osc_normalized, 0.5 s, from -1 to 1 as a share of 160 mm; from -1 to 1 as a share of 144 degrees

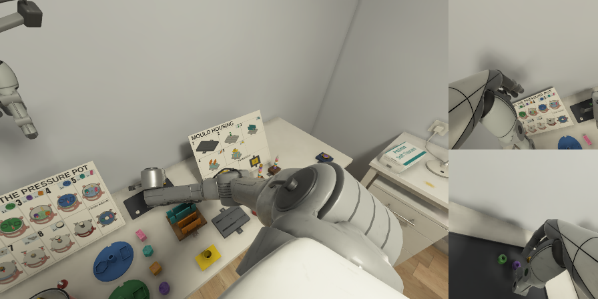R 730 -342 26, 4 -3 -100, 79 -62 5, 10, tips 17 32 122, 18 70 124, 7 47 80, -11 44 71. L 595 -83 604, 0 0 -100, -100 0 0, 104, tips 9 10 133, 25 -112 135, 6 -113 135, -11 -113 131. Base. Camera 109 -68 803, 46 -59 -66, -78 -62 0

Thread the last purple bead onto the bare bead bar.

[0.007, 0.013, -0.115, 0.000, 0.000, 0.002, 0.80, 0.000, 0.000, 0.000, 0.000, 0.000, 0.000, 0.000, 0.000, 0.000, 0.000, 0.000, 0.000, 0.000, 0.000, 0.000, 0.000, 0.000, 0.000, -1.00, 0.000, 0.000, 0.000, 0.000, 0.000, 0.000, 0.000, 0.000, 0.000, 0.000, 0.000, 0.000, 0.000, 0.000, 0.000]
